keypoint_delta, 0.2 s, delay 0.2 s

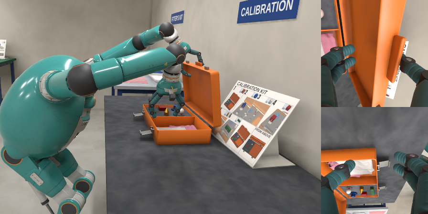R 34 266 941, -7 94 34, -98 0 -20, 66, tips 0 -42 145, 12 40 147, -12 41 147. L 178 131 1291, 65 75 13, 73 -67 16, 68, tips 0 44 145, 12 -41 147, -12 -41 146. Base. Camera 441, 2 25 97, 100 -7 0

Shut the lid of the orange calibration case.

R500500500504500501495500499t500500500i500500500m500500500 L424511482494506500501497502t500495500i500500500m500500500 B500500500
